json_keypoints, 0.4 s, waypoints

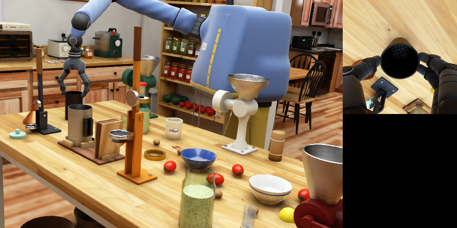R 821 -195 144, 0 0 -100, -88 47 0, 80, tips 0 -53 176, 15 50 178, -15 50 178. Base. Camera 1269 1816 591, -44 -86 -25, -90 43 8
{"arm": {"points": [821.1, -195.0, 264.3, 865.2, -218.7, 144.3, 776.8, -171.5, 144.3], "thumb": [0.0, -52.9, 176.3], "index": [15.2, 49.6, 178.1], "middle": [-15.2, 50.0, 178.2]}, "base": [0.0, 0.0, 0.000]}

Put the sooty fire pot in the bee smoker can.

{"arm": {"points": [820.9, -195.1, 328.8, 858.5, -215.2, 208.9, 783.3, -175.1, 208.8], "thumb": [0.0, -31.4, 173.5], "index": [15.2, 31.8, 176.2], "middle": [-15.2, 33.2, 176.2]}}
